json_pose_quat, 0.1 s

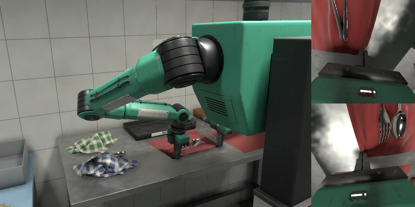R 394 -203 17, 8 0 -100, 100 1 8, 2. L 395 47 17, 10 -1 -100, -100 0 -10, 3. Base. Camera -508 642 567, 85 -46 -27, -48 -87 -3
{"right": {"position": [0.394, -0.203, 0.017], "rotation": [0.029, 0.704, 0.709, 0.029], "gripper": 0.002}, "left": {"position": [0.395, 0.047, 0.017], "rotation": [0.030, -0.705, 0.707, -0.038], "gripper": 0.003}, "base": [0.000, 0.000, 0.000]}

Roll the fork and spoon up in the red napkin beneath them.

{"right": {"position": [0.394, -0.204, 0.016], "gripper": 0.004}, "left": {"rotation": [0.030, -0.705, 0.707, -0.037], "gripper": 0.004}}
